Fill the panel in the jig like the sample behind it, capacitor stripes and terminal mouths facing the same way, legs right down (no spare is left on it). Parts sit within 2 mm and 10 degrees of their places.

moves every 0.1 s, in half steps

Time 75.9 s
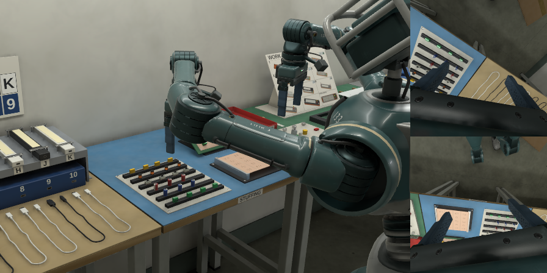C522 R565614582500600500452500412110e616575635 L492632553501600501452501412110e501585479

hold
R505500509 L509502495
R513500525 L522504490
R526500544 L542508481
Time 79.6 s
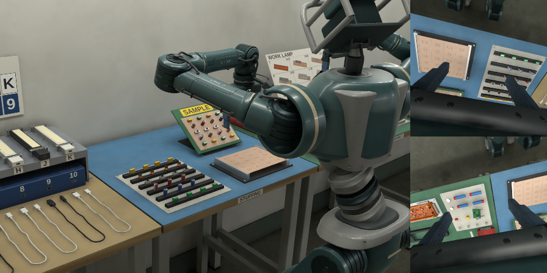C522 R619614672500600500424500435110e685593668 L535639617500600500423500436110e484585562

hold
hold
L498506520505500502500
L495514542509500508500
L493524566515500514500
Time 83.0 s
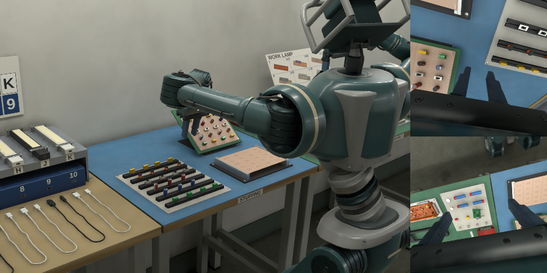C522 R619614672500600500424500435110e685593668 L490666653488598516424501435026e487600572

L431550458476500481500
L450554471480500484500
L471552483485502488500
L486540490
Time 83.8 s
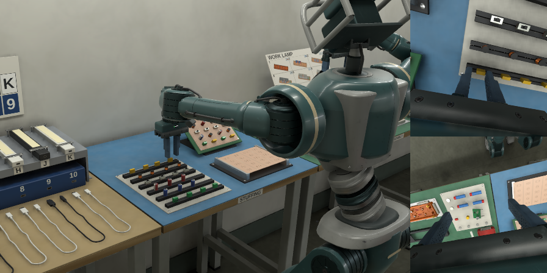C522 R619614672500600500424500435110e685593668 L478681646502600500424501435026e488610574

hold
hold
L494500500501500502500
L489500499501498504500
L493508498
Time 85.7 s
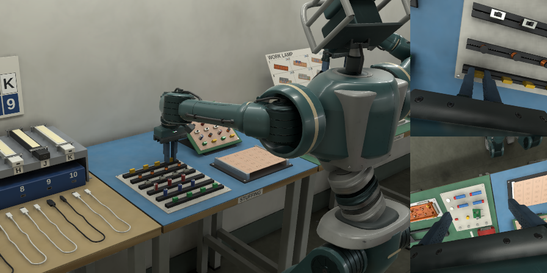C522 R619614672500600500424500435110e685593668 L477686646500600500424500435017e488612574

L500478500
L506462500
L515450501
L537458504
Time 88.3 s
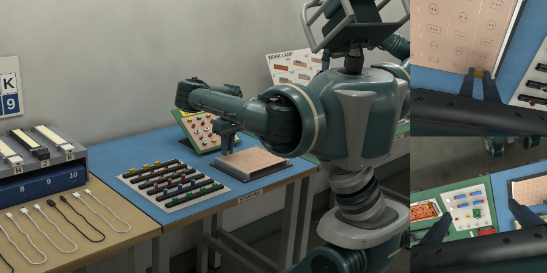C522 R619614672500600500424500435110e685593668 L526679650501600500424501435017e496606584

L500506500
L500504500
L500504500
hold
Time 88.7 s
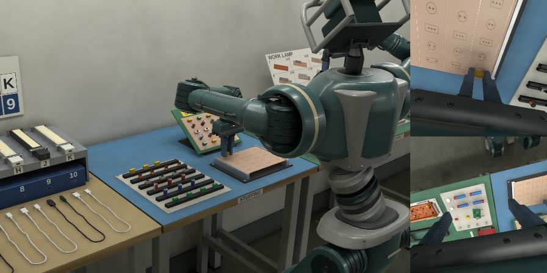C522 R619614672500600500424500435110e685593668 L526681650501600500424501435017e496607584

hold
hold
L500508500500500500494
L501514497
L501512497
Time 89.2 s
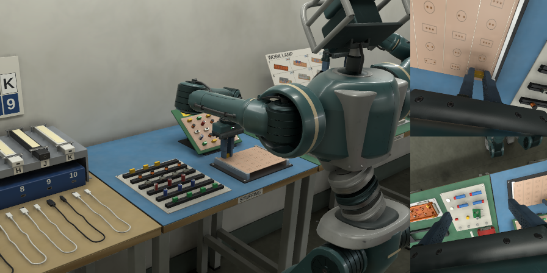C522 R619614672500600500424500435110e685593668 L526682650501600500424501435017e496608585

L500506500
hold
hold
L500502500500500500510
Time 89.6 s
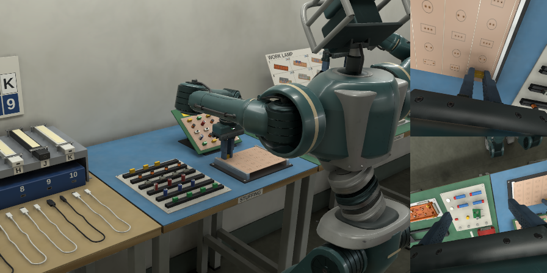C522 R619614672500600500424500435110e685593668 L526683650501600500424501435017e496608585

L500502500500500500509
hold
hold
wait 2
L499488498
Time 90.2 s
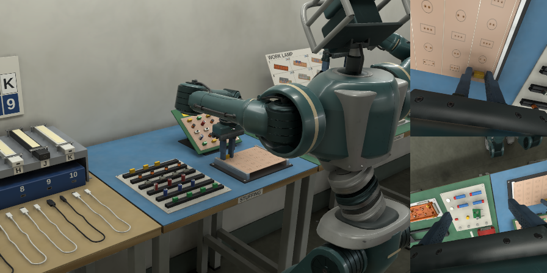C522 R619614672500600500424500435110e685593668 L526683650501600500424501435026e496608585

L499476498
L498472494
L497474486500500500497
L491480463500500500497
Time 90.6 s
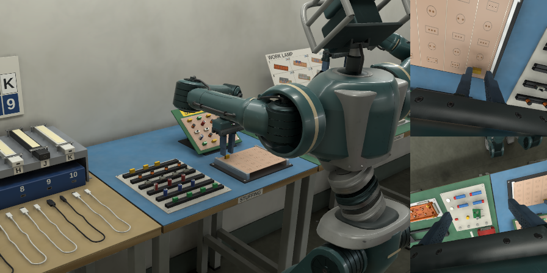C522 R619614672500600500424500435110e685593668 L526678649501600500424501435024e494605583

L485488439
L481494420
L481496407
L479500403
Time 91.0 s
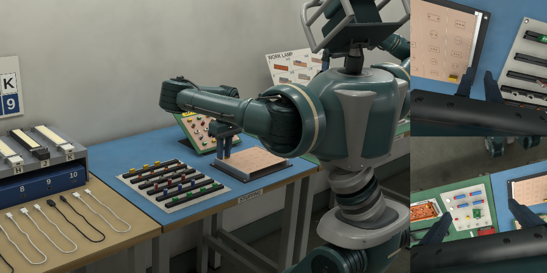C522 R619614672500600500424500435110e685593668 L523676634501600500424501435023e485603569

L479502403e464484421
L478504404501500502500e470488419
L478508406
L482516417498500501500
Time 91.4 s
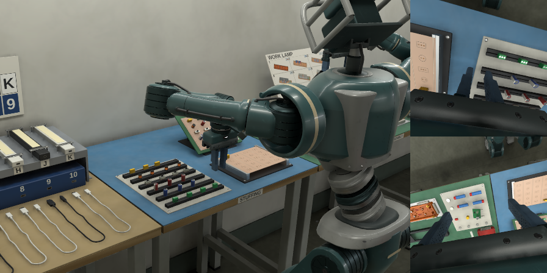C522 R619614672500600500424500435110e685593668 L518676610500600501424501435023e478601550

L487520437
L491518461
L495516480
L499510492
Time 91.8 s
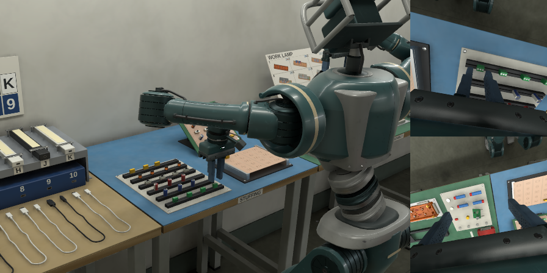C522 R619614672500600500424500435110e685593668 L516680601500600501424500435023e476603542

hold
hold
hold
L499510498
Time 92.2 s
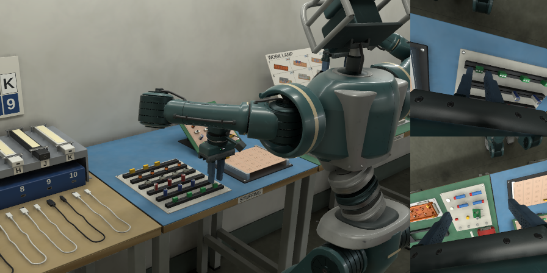C522 R619614672500600500424500435110e685593668 L516681600500600500424500435023e476603541

L499520496499500498500
L499520498
L500516500500500500497
L502512499
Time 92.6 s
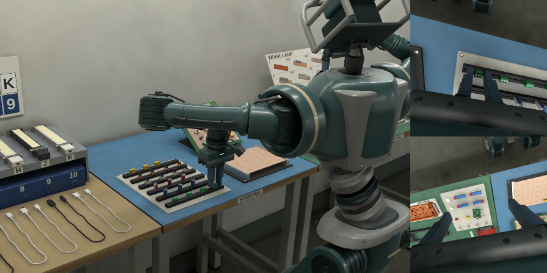C522 R619614672500600500424500435110e685593668 L516685600501600500424500435020e476605542

L500506500500500500497
hold
L500500500500500500497
hold
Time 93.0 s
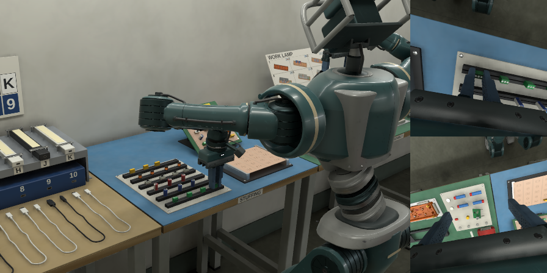C522 R619614672500600500424500435110e685593668 L516686600501600500424500435014e476606542

L500500500500500500497
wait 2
L500490500
L501478502
L502462506
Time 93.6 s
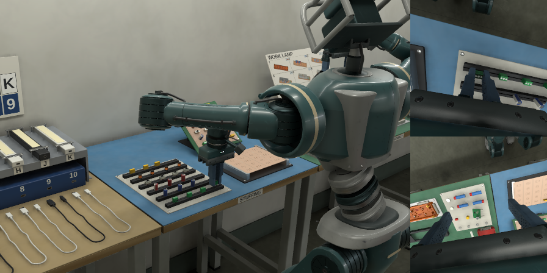C522 R619614672500600500424500435110e685593668 L516682600501600500424500435014e476605541

L506454513
L518460534
L530476555e515482567
L538488574
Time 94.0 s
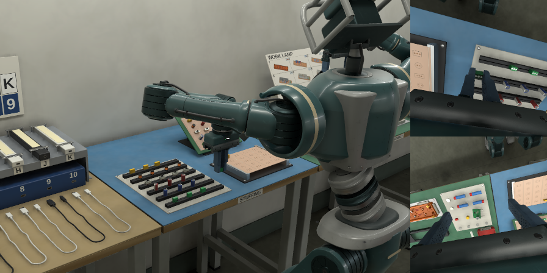C522 R619614672500600500424500435110e685593668 L521675609500600500424500435014e477600549

L544494584
L545498588
L545500588
L545500588
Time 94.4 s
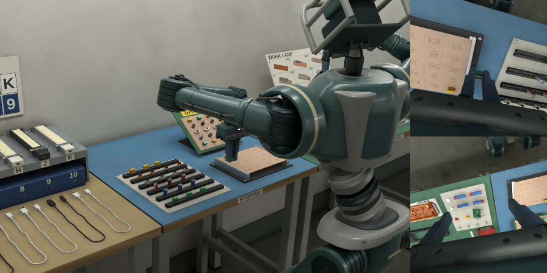C522 R619614672500600500424500435110e685593668 L531674629501600499424500435014e485601569

L547500587
L544500586
L544500586
L545500588
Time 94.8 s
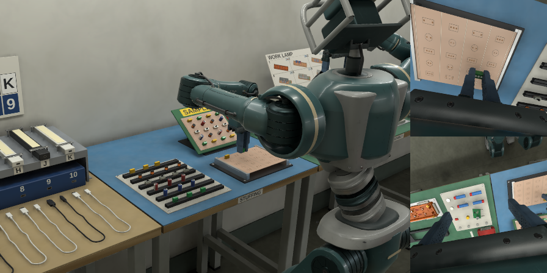C522 R619614672500600500424500435110e685593668 L541674648501600499424500435014e498604586

L545502588
L543504587
L542506585
L534514569
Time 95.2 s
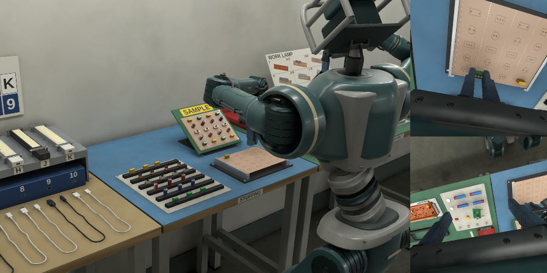C522 R619614672500600500424500435110e685593668 L551676667501600499424500435014e516607600

L523520549
L509524526502500499500
L502522512
L499516504
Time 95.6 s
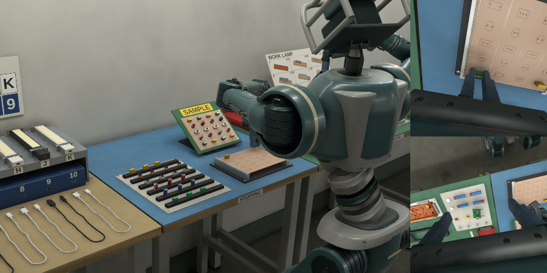C522 R619614672500600500424500435110e685593668 L553680672501600500424500435014e525611604

hold
hold
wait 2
L498502501500500500495
L498504501
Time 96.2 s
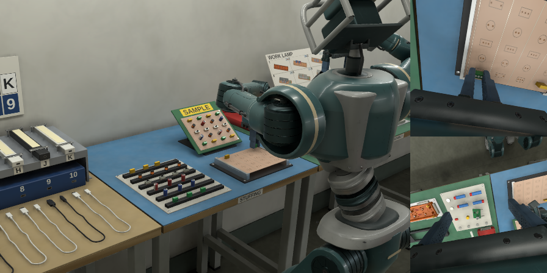C522 R619614672500600500424500435110e685593668 L553681673501600500424501435014e525612604

L500508500
L500512500
L500510500500500500504
L500506500
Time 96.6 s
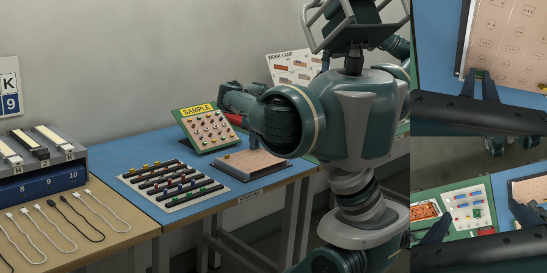C522 R619614672500600500424500435110e685593668 L552683673501600500424501435014e526613604

hold
hold
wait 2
L500502500500500500510
L500502500500500500509
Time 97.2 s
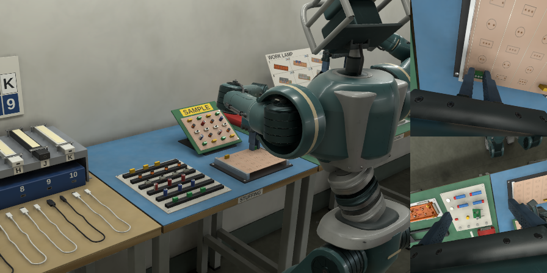C522 R619614672500600500424500435110e685593668 L552683673501600500424501435022e526613604

hold
hold
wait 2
L500488500
L500476500
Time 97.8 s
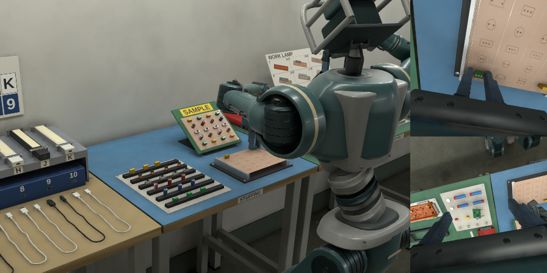C522 R619614672500600500424500435110e685593668 L552681673501600500424501435023e526613604

L495472498
L485474494500500500504
L463482485
L441488476
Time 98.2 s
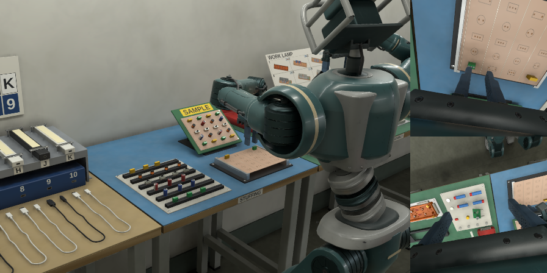C522 R619614672500600500424500435110e685593668 L547677670501600500424501435027e521609602

L424492469
L414496464
L411500463
L411502463e443486458
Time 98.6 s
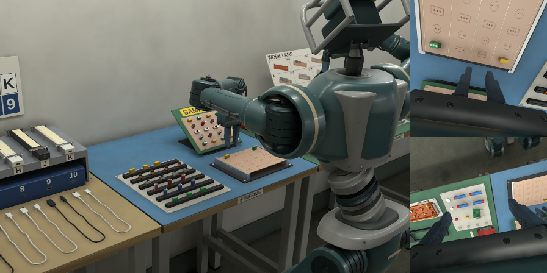C522 R619614672500600500424500435110e685593668 L530676663501600500424501435027e506608594

L411500463e446486455
L411498463e450494454
L411502463
L411500463
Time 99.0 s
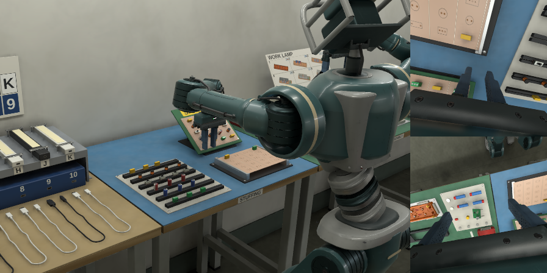C522 R619614672500600500424500435110e685593668 L508676654501600500424501435027e495606583

L411500463
L411500463
L411500463
L411500463
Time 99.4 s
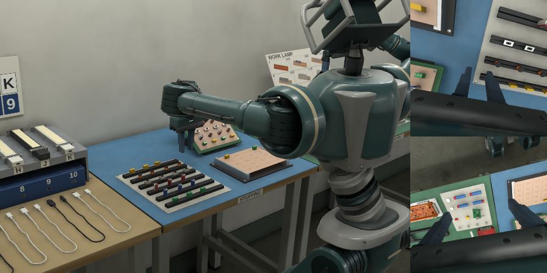C522 R619614672500600500424500435110e685593668 L488676645501600500424501435027e487606573

L411504463
L413510462
L426514468
L441518476
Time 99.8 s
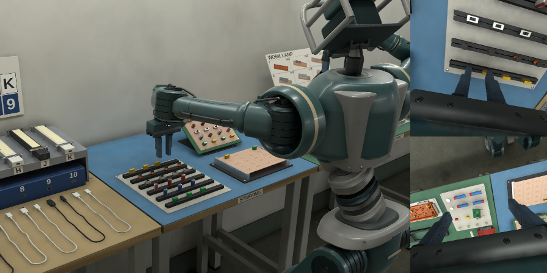C522 R619614672500600500424500435110e685593668 L470678638501600500424501435027e483608566

L463518485
L483516493
L493508498
hold
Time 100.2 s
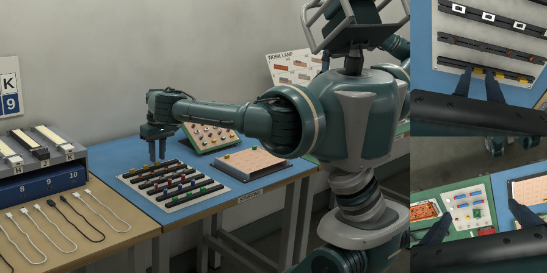C522 R619614672500600500424500435110e685593668 L466681636501600500424500435027e483610565

L500500500
hold
L500502500
L498510501
L499518503
L499520503
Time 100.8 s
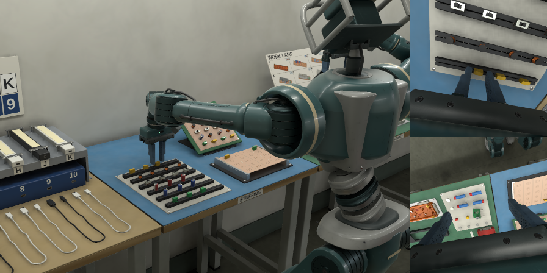C522 R619614672500600500424500435110e685593668 L466684636500600500424500435027e483611566

L498518501500500500497
L500512500
L500506500500500500497
hold
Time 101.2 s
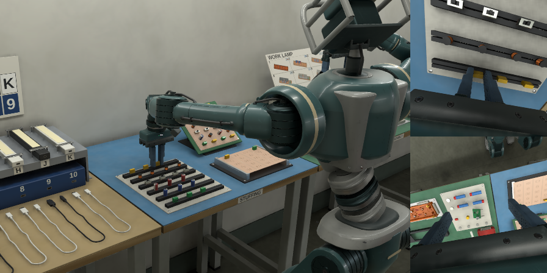C522 R619614672500600500424500435110e685593668 L466686636501600500424500435021e484612566

L500500500500500500497
hold
L500500500500500500497
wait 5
L500490500
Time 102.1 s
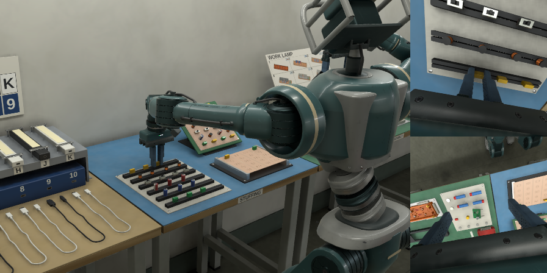C522 R619614672500600500424500435110e685593668 L466686636501600500424500435017e484612566

L503478501
L505462502
L515452506
L536458513
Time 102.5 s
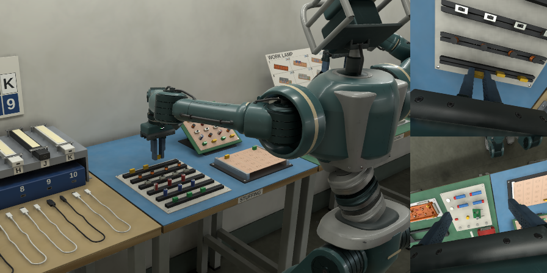C522 R619614672500600500424500435110e685593668 L468678637501600500424500435017e483608566

L560474522
L577488528
L589496533e515488531
L594500533
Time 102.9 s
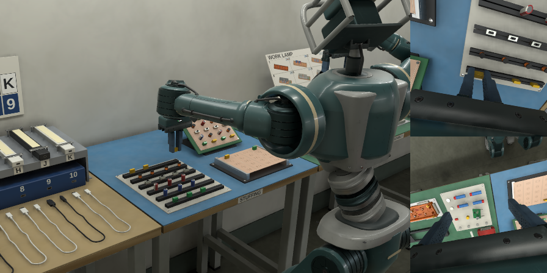C522 R619614672500600500424500435110e685593668 L484675643501600500424500435017e485605570

L595500535500500500500
L594500533
L594500533
L594500533
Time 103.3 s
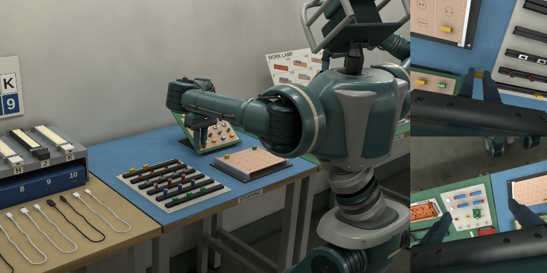C522 R619614672500600500424500435110e685593668 L505675651500600500424500435017e491605579

L595500535
L595500535
L595502535
L594504533
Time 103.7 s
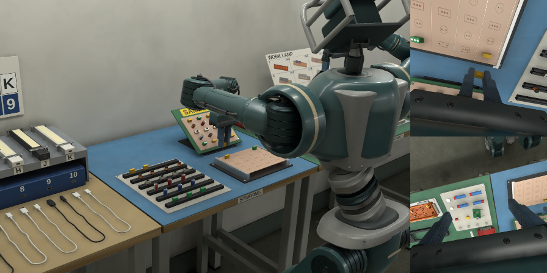C522 R619614672500600500424500435110e685593668 L526675659501600500424500435017e501606590

L589506533
L572514526
L551520518
L527524510
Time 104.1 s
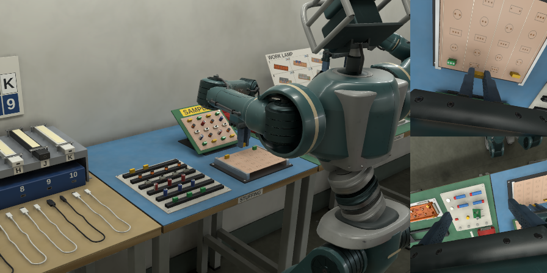C522 R619614672500600500424500435110e685593668 L542678665501600499424500435017e512608598

L512522504
L504514501
L500506500
hold
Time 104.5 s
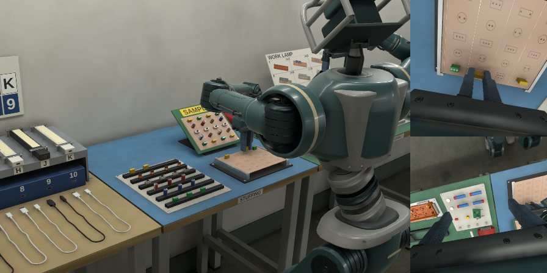C522 R619614672500600500424500435110e685593668 L544681665501600500424500435017e514610599

hold
L498506501500500500494
L498512501
L500510500
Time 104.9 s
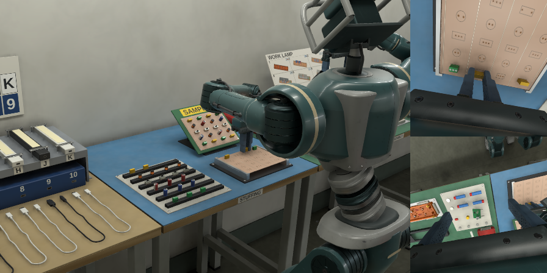C522 R619614672500600500424500435110e685593668 L544682665501600500424500435017e514611599

L502510499
hold
L502510499500500500500
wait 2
L502502499
